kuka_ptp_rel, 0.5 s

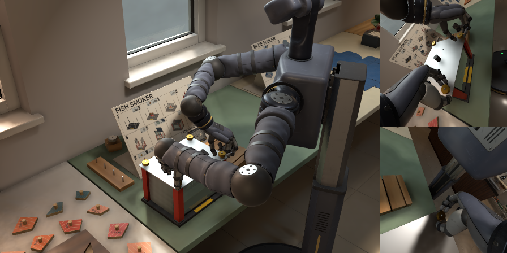R joints 78 -9 -91 89 116 -96 -97, 265 111 184, -1 0 -100, -96 -29 1, 32, tips 15 23 124, 23 70 125, 7 71 125, -10 40 66, -22 39 59. L joints 98 94 -111 124 112 -54 -53, 352 312 183, -1 0 -100, -30 95 0, 32, tips 15 -23 124, 24 -70 125, 6 -70 126, -10 -40 66, -21 -39 60. Torso joints 765. Base. Camera -74 1307 1062, 30 -79 -53, -94 -35 -1

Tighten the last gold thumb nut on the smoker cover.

R: PTP_REL {A1 3.09, A2 -9.81, A3 -3.98, A4 -3.41, A5 -4.54, A6 -14.29, A7 -29.26}
R: GRIP(32.7)
L: PTP_REL {A1 -0.29, A2 7.01, A3 -1.95, A4 13.64, A5 -38.90, A6 7.87, A7 60.52}
L: GRIP(32.8)
L: SET_middle({middle_x 0.0, middle_y -1.0, middle_z -0.1})
